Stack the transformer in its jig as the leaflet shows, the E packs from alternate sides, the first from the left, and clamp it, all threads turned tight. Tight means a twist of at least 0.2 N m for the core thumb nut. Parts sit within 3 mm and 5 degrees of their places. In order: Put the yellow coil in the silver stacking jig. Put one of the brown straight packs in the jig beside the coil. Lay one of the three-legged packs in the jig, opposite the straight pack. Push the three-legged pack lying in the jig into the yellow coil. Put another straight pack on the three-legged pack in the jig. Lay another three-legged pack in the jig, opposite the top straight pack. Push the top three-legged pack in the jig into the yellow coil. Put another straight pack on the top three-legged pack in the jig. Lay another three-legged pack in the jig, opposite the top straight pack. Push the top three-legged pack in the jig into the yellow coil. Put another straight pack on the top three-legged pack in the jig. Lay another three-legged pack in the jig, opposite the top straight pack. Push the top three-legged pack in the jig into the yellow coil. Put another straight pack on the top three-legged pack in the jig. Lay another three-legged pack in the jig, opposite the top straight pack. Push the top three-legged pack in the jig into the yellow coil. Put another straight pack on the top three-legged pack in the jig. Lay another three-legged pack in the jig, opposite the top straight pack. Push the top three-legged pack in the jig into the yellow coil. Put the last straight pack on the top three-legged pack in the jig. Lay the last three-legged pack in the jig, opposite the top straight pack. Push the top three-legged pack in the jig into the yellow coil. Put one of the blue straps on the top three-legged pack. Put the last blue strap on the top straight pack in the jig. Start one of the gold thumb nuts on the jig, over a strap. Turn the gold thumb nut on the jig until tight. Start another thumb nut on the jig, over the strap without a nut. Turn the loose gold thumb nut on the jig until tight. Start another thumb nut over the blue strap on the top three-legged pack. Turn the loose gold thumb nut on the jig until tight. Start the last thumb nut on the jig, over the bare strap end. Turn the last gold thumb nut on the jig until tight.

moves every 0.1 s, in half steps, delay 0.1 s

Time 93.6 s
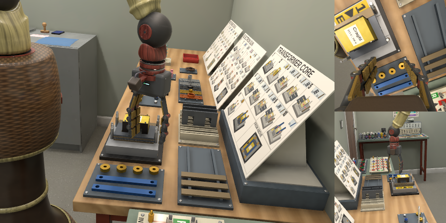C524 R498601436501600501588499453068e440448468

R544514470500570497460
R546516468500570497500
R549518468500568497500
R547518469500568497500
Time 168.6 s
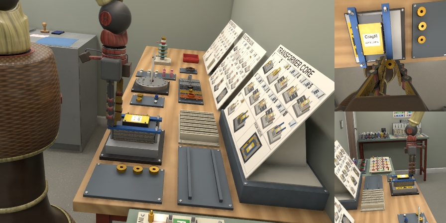C524 R470598453499600500482500402024e425437478

R499496502500618500500
R499496502500618500500
R499496502498618499500
R499496502498618499500
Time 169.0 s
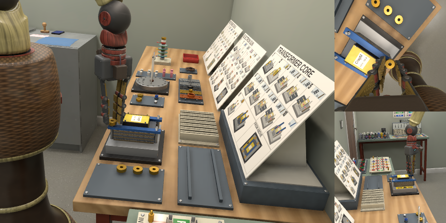C524 R470598453500600500414500449024e425437478

R499496502500618500500
R499496502500618500500
R499496502498618499500
R499496502498618499500
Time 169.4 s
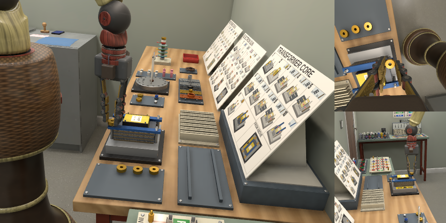C524 R470598453500600500405500531024e425437478

R500496500500618500500
R500496500500618500500
R500496500497618500500
R500496500497618500500
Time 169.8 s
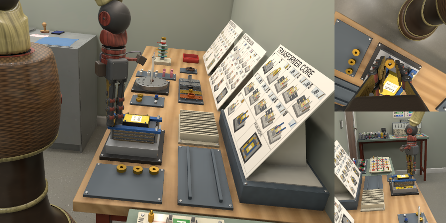C524 R470598453500600500460500592024e425437478

R500496500498610499510
R497496500498570499508
R497496500498528499500
hold
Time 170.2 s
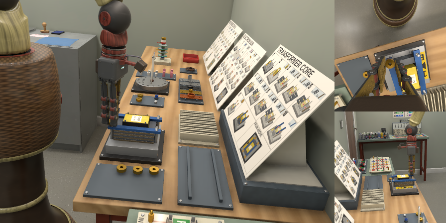C524 R470598453500600500530500595024e425438478

hold
hold
R499496502500496500500
R497494500500476500500
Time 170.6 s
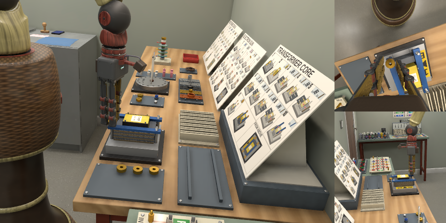C524 R470598453500600500532500595032e425437478

R497490500500450500500
R497490500500420500500
R497494500500396500500
R497496500500384500500
